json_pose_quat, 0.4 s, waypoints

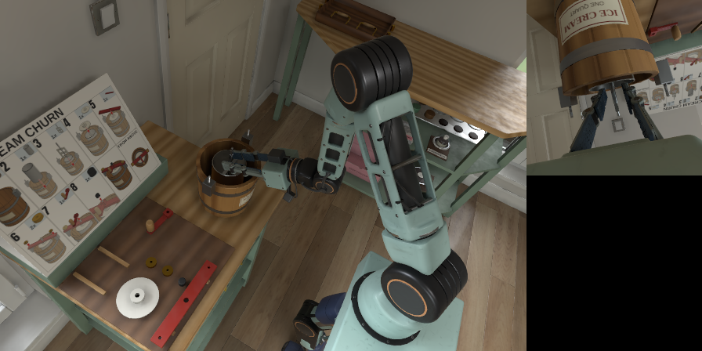R 512 -194 989, 90 0 -44, -1 100 -1, 36. Base. Camera 239 382 1749, 19 -59 -78, -86 -48 16
{"arm": {"position": [0.512, -0.194, 0.989], "rotation": [0.529, -0.005, 0.848, -0.001], "gripper": 0.036}, "base": [0.000, 0.000, 0.000]}

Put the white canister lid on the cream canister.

{"arm": {"position": [0.472, -0.194, 1.045], "rotation": [0.513, 0.010, 0.858, 0.023]}}
